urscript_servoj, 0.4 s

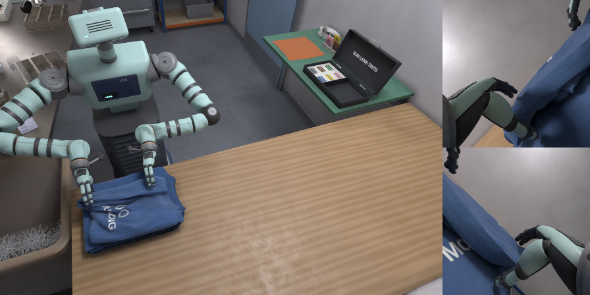R joints 76 68 -84 130 17 -90 132, 557 -177 92, 63 3 -77, 77 3 63, 76, tips 13 -5 104, 18 83 105, 3 84 105. L joints 68 41 -69 121 22 -105 119, 553 44 92, 63 -5 -78, -77 6 -63, 75, tips 13 5 104, 18 -83 105, 3 -83 105. Torso joints 175. Base. Camera 1201 66 985, -61 25 -75, 35 94 3
servoj([1.3218, 1.1947, -1.4736, 2.2620, 0.3004, -1.5692, 2.3009]) # right
rq_move(14) # right
set_thumb([0.013, -0.005, 0.104]) # right
set_index([0.018, 0.083, 0.105]) # right
set_middle([0.003, 0.084, 0.105]) # right
servoj([1.1813, 0.7164, -1.2104, 2.1099, 0.3777, -1.8255, 2.0854]) # left
rq_move(17) # left
set_thumb([0.013, 0.005, 0.104]) # left
set_index([0.018, -0.083, 0.105]) # left
set_middle([0.003, -0.083, 0.105]) # left
set_torso([0.175])
set_base([0.000, 0.000, 0.0000])

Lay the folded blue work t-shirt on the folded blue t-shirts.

servoj([1.3709, 1.2121, -1.4586, 2.2637, 0.4524, -1.5190, 2.2314]) # right
rq_move(0) # right
set_thumb([0.012, -0.011, 0.103]) # right
set_middle([0.003, 0.083, 0.105]) # right
servoj([1.1912, 0.7134, -1.1523, 2.1107, 0.5327, -1.8390, 2.0401]) # left
rq_move(0) # left
set_thumb([0.012, 0.011, 0.102]) # left
